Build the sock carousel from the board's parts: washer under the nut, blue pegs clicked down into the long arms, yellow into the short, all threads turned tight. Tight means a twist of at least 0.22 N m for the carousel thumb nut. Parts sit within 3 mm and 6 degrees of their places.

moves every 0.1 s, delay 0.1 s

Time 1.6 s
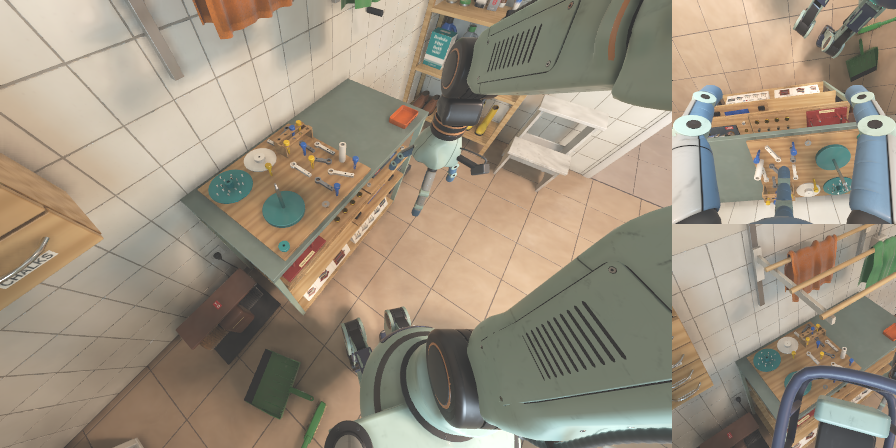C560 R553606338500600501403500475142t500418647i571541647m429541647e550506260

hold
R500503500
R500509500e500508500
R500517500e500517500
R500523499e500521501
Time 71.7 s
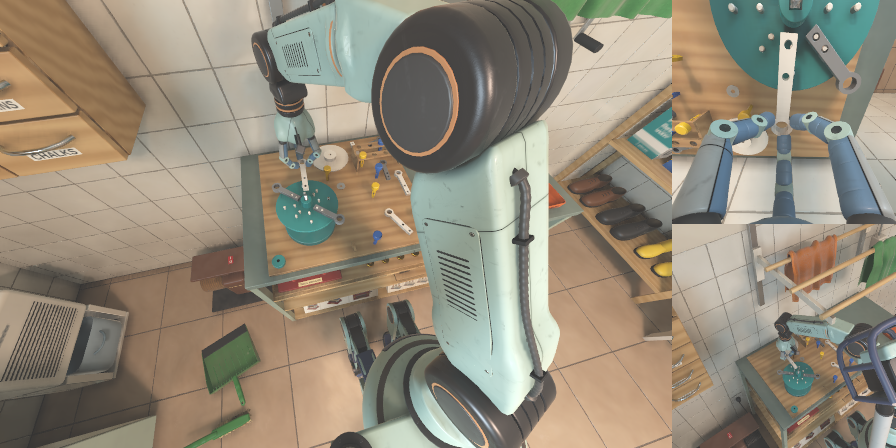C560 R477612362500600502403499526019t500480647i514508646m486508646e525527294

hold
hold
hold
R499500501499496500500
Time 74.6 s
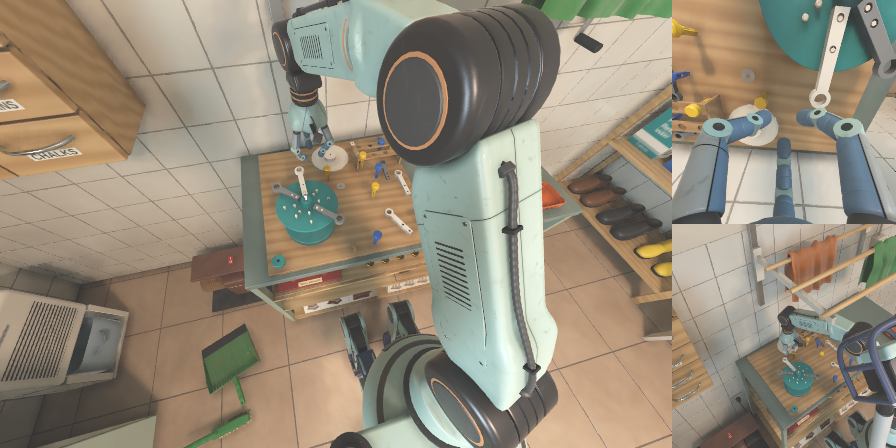C560 R491611376500600503402499519034t500475647i522512646m478512646e529529299

R547507543503501500500
R546510542504501500500
R546515542504500500500
R545519541503500500500
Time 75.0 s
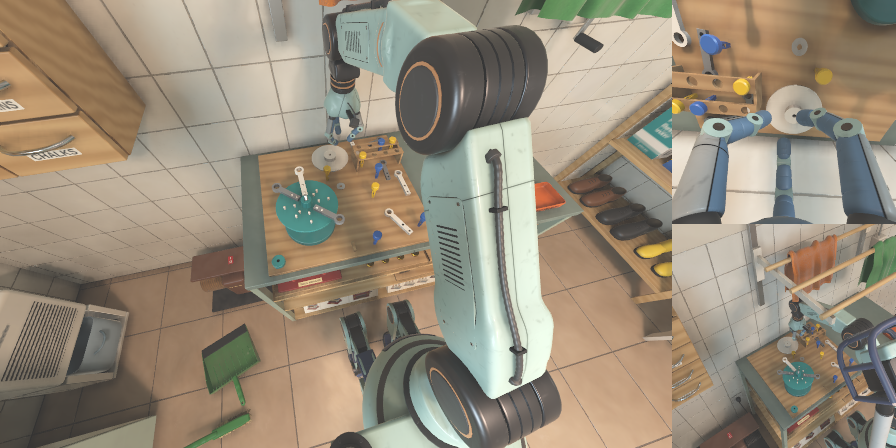C560 R511615395499600508402498520034t500475647i522512646m478512646e535537309

R545523541503500500500
R544525540504500500500
R541527538504500500500
R535528533503501500500
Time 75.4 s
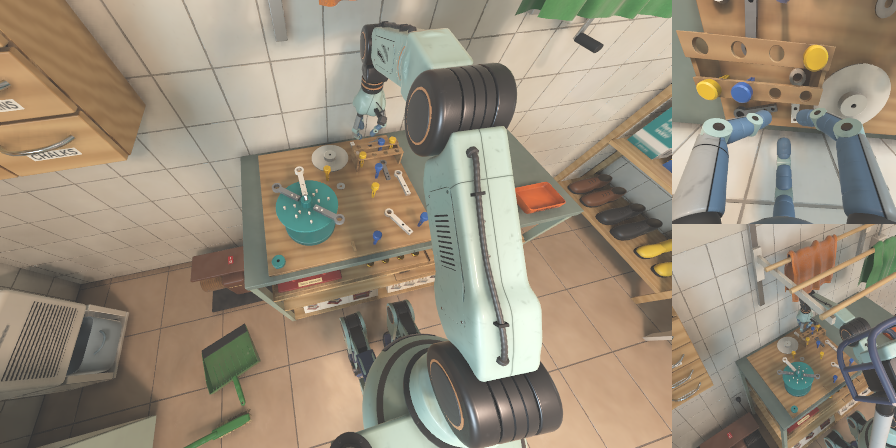C560 R530625413499599512402497520034t500475647i522512646m478512646e543551321

R522527521
R509523509502500500500
R502512502
hold
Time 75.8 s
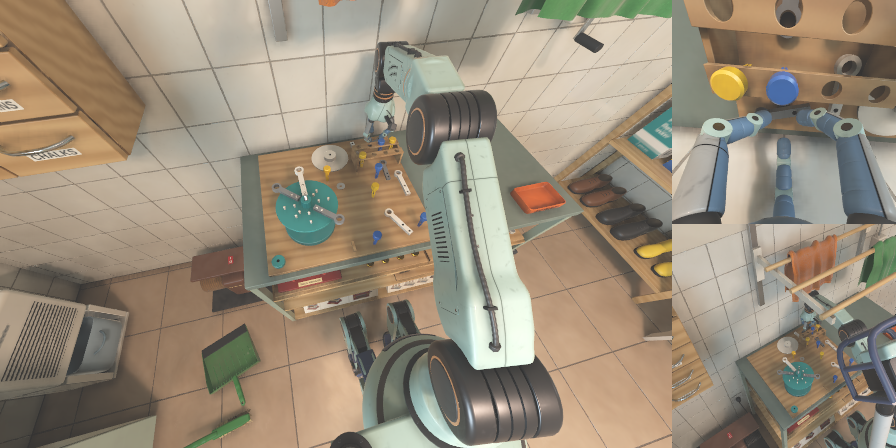C560 R537634419499599514402496520034t500475647i522512646m478512646e545559325

hold
hold
R499498501500506501500t500510500i490495500m509495500
R499496502500514502500t500507498i491496497m509495497
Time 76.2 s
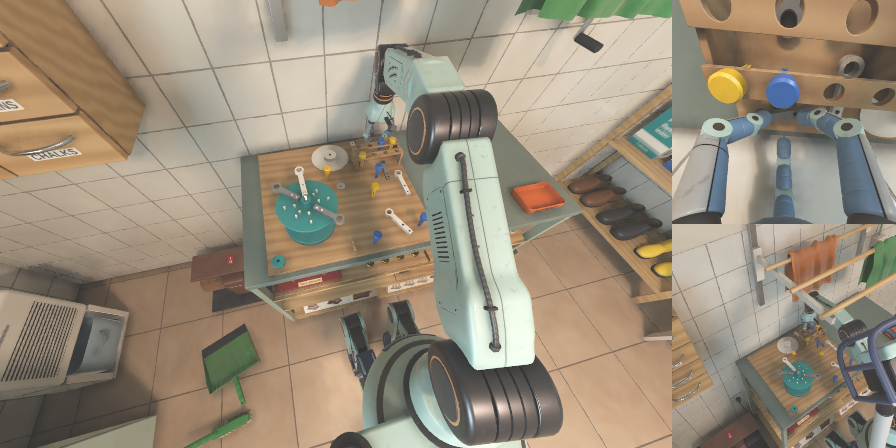C560 R537634419499599514403495524031t500477647i521511646m480512647e545559325

R499494504500524503500t500503500i497499500m503498500
R499492506501532504500t500504500i497498500m503498500
R499492506500536505500t500509496i489494495m511494495
R499494504500537506500t500503501i498499501m502499501
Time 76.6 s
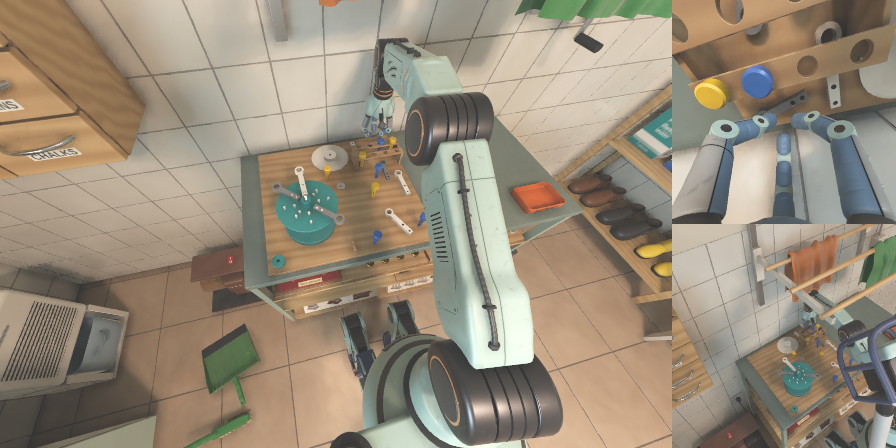C560 R536631421499599515423490563013t500485645i513507645m487507645e545561326

R500497502500537506500t500507497i491495495m509495495
R501499501500537506500t500515492i483490488m518490488
R500500501500538505500t500502499i497498499m503498499
R500501501499538505500t500500501i498499500m502499500
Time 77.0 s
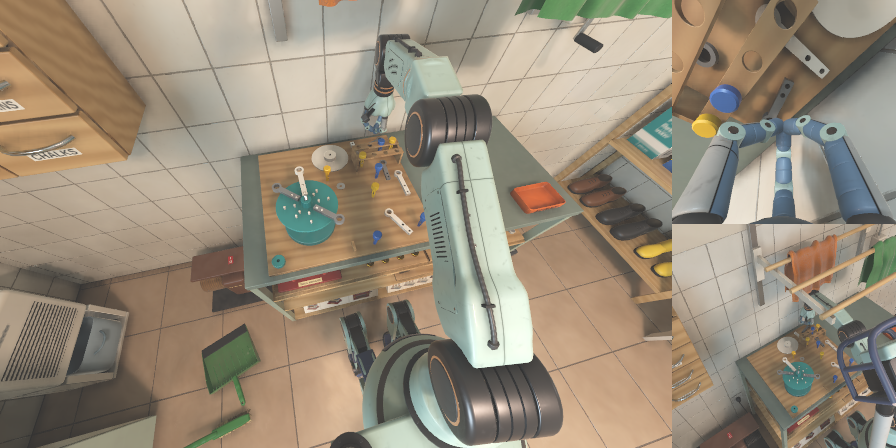C560 R536630422499599515471485594000t500492643i506503642m494503642e545561326

R500503501499538507500t500495503i505504504m495503504
R501506501499537508500t500495503i506504504m494504504
R502509500498536508500t500496502m495504503
R502512500497533508500
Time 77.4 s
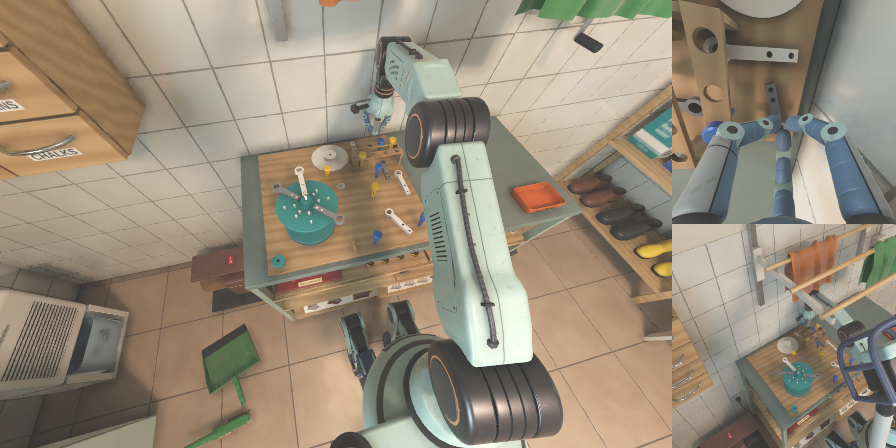C560 R536633422496599514528487595011t500486646i512507646m489506646e546563327

R502514500498524506500
R501514500499514503500
R500508500
R500502500500501501500
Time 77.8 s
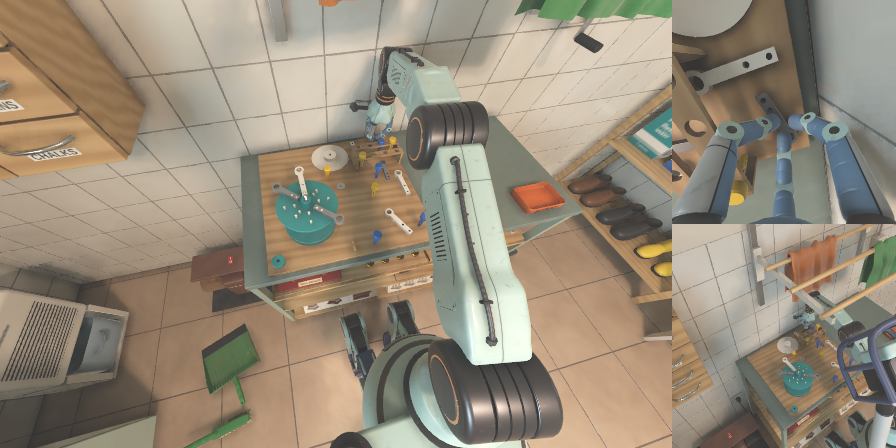C560 R537638422493599514551492586013t500486647i513507647m488507647e547565328

hold
hold
R500501500
R500502500499500499500
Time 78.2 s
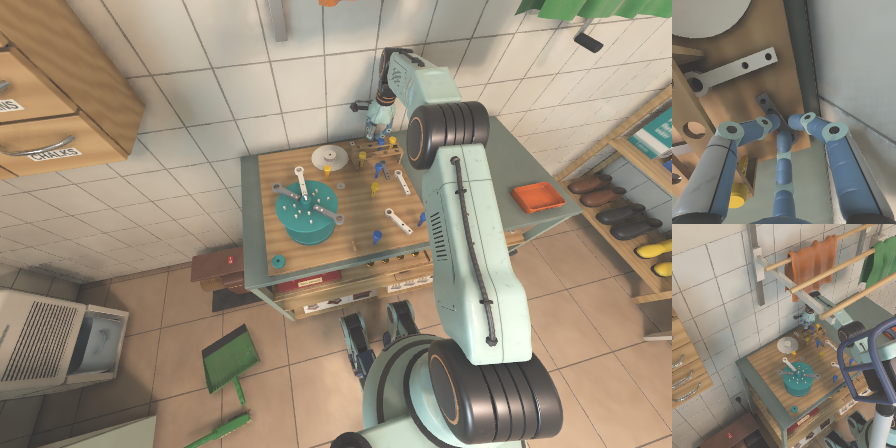C560 R537638422493599514551492585013t500486647i513507647m488507647e547564328

R500504499498499499500
R500504500499499499500
R500504500
R500504500
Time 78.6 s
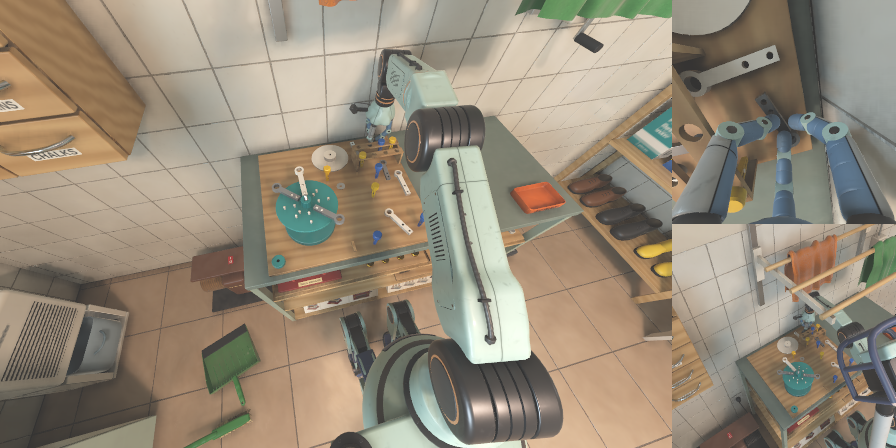C560 R537639422494599512550493586012t500486646i513507647m488507647e547566328

R500500500
Rm499500500
Rt500499500
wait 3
R500501500
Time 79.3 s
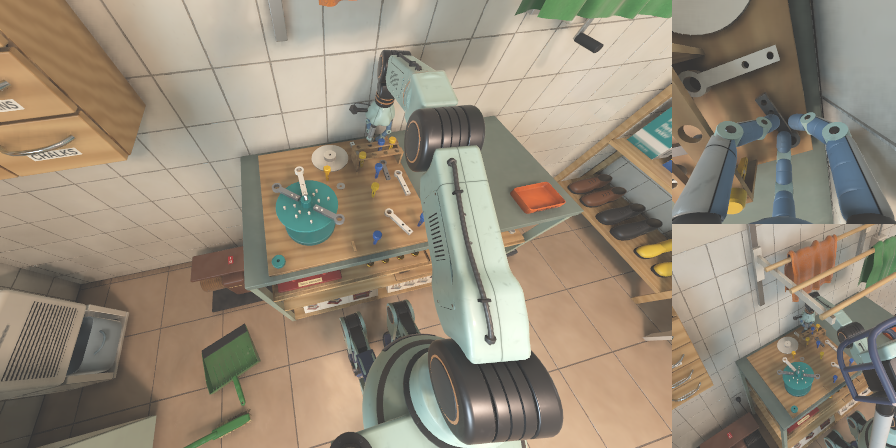C560 R537639422494599512550493586013t500486646i513507647m487507647e547566328

R500502500500501500500
R499502501500503500500
R499502501500505500500
R498502501500508500500
R497502502500511500500
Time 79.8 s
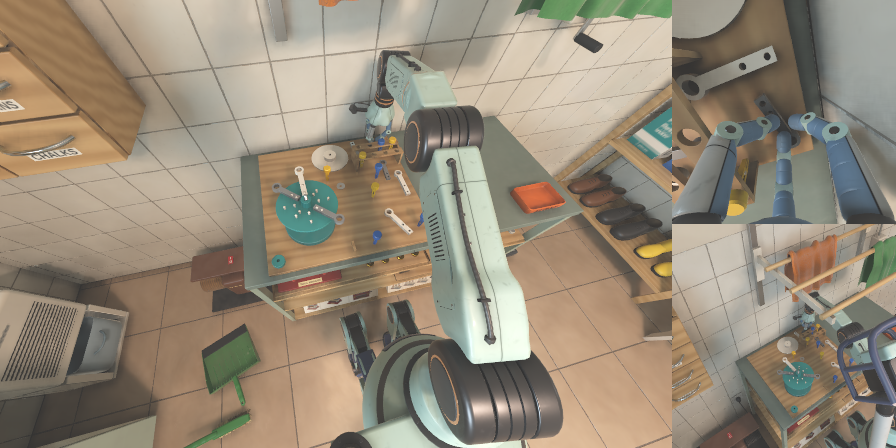C560 R537640422494599513555493583013t500486646i513507647m487507646e546567329

R497502503500513500500t500499501
R497502503500513500500
R497502502500510500500
R497502501500506500500
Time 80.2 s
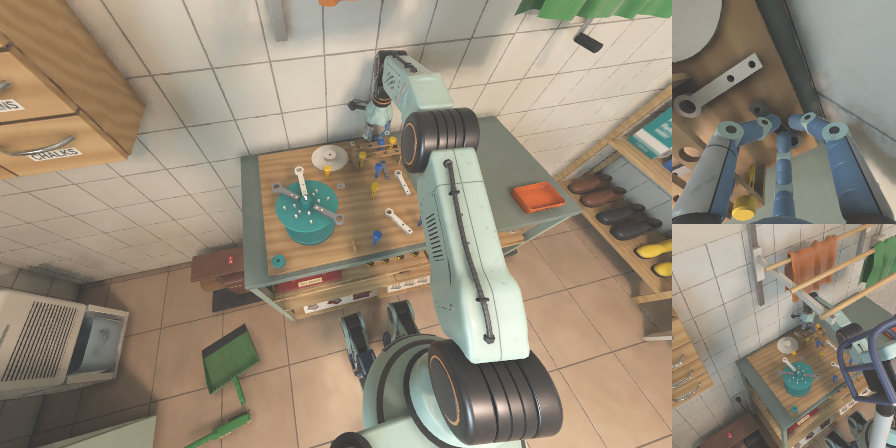C560 R536640423497599513569493572012t500486646i513507647m487507646e545568329

R498502501500503500500m500500501
R499501500
R500498500
R499495499499500500500t500498502
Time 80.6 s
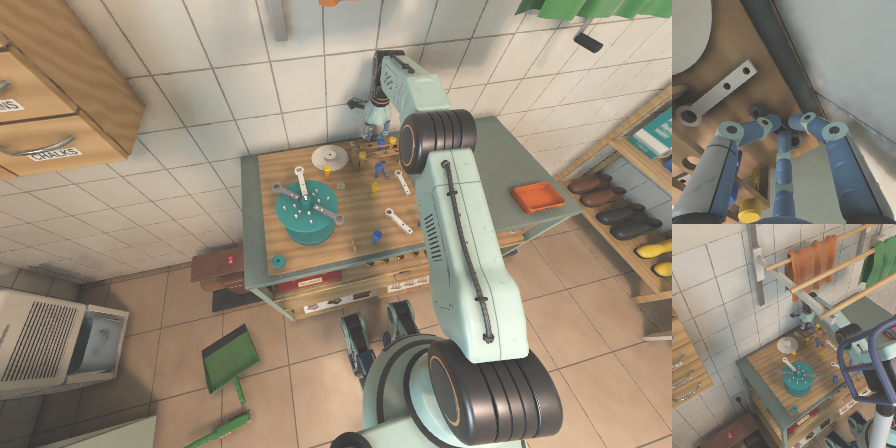C560 R535639423497599513572493569012t500486646i513507647m488507647e545568329

R496493494496499499500t500499501
R493494489493497498500t500500499
R495497491495498498500t500501499
Rm500500499
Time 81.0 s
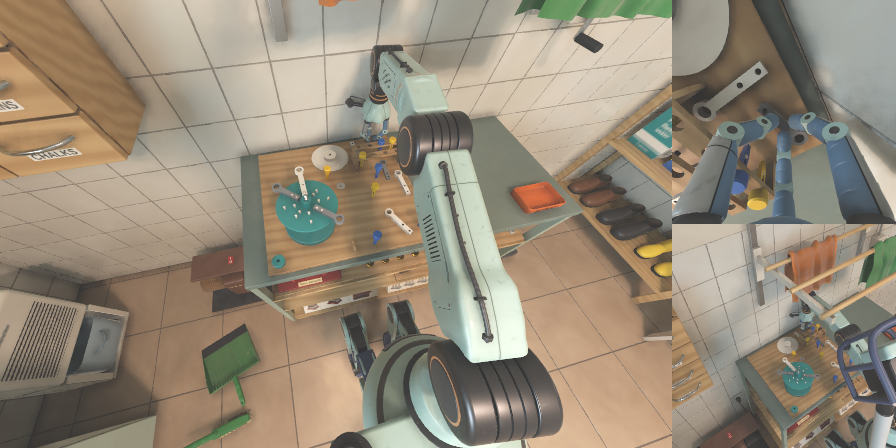C560 R533637420499600507571496571014t500485647i513507647m487507647e544570329

R500500499499500500500
hold
hold
R503499501t500494500i505503500m495503500
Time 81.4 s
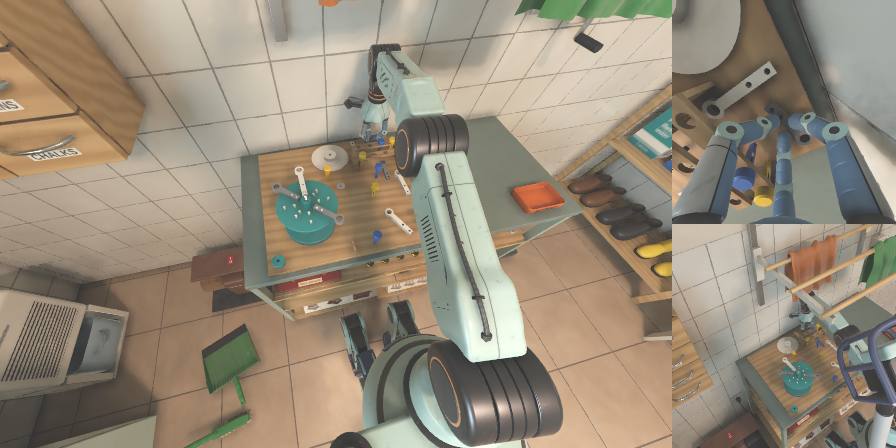C560 R533637419499600506571497571013t500485647i513507647m488507646e544571330

R505500501500501500500t500482500i515509500m485509501
R506500501t500481500i517510500m483510501
R507500500500501500500
R507500500
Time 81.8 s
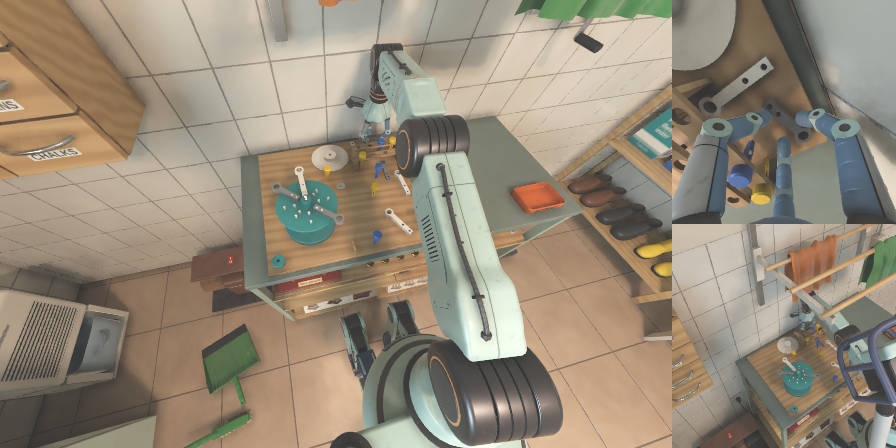C560 R535637420499600506571497570045t500468647i526515647m474515647e545571330

R506500501500501500500
R506500501
R506500501500501500500
R506499501
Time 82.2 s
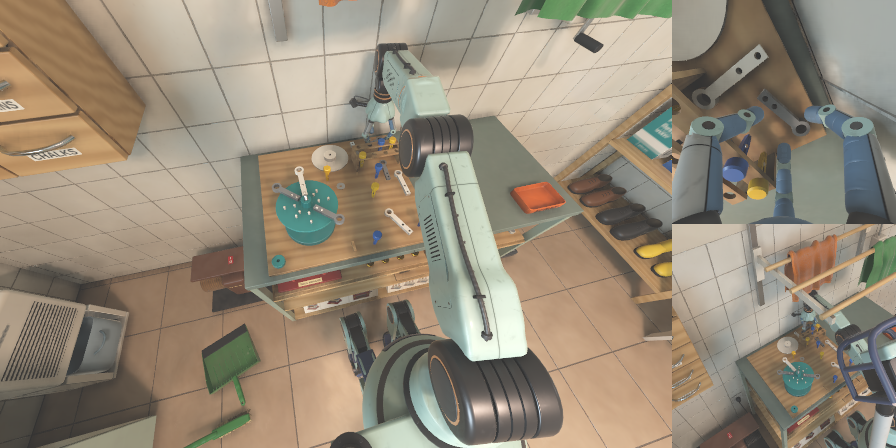C560 R538637420499600506572497569054t500465647i530518647m470517647e546572330

R506500500499501500500
hold
hold
hold
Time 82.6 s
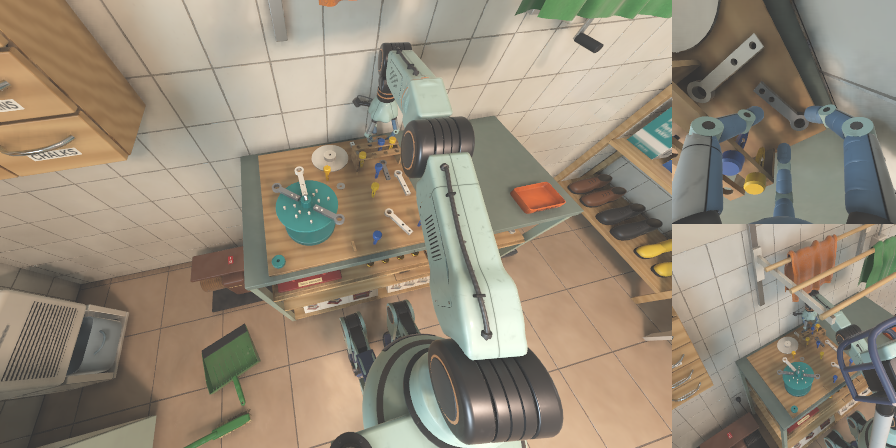C560 R540637420499600505573497568054t500465647i530518647m470518647e547573331

R501501501
R502503501
R502505501
R501505501501500499500
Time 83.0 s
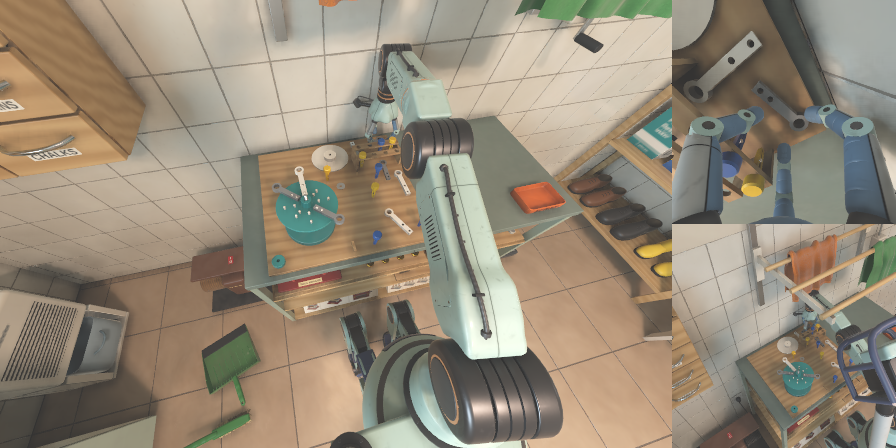C560 R541638420499600505573497568054t500465647i530518647m470518647e547574331

R501505500
R500505499500500500500
R500506500
R500506500
